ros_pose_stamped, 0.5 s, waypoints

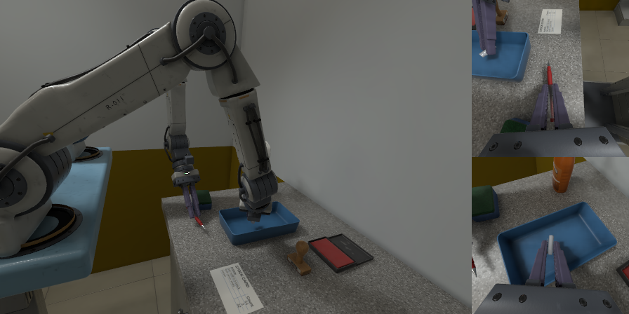R 755 -81 918, 34 55 -77, 85 -53 0, 12. L 595 8 907, 10 -63 -77, -99 -17 1, 9. Camera 432 -581 1303, 42 85 -31, 91 -41 8
right_pose: {position: {x: 0.7548, y: -0.0814, z: 0.9177}, orientation: {x: -0.822, y: -0.457, z: -0.298, w: 0.167}}
right_gripper: {position: 0.0121}
left_pose: {position: {x: 0.5952, y: 0.0080, z: 0.9069}, orientation: {x: 0.719, y: -0.607, z: 0.256, w: 0.221}}
left_gripper: {position: 0.0086}

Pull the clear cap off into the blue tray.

right_pose: {position: {x: 0.7585, y: -0.0738, z: 0.8905}, orientation: {x: -0.820, y: -0.461, z: -0.299, w: 0.164}}
right_gripper: {position: 0.0000}
left_pose: {position: {x: 0.5964, y: 0.0019, z: 0.8851}, orientation: {x: 0.717, y: -0.610, z: 0.259, w: 0.217}}
left_gripper: {position: 0.0000}
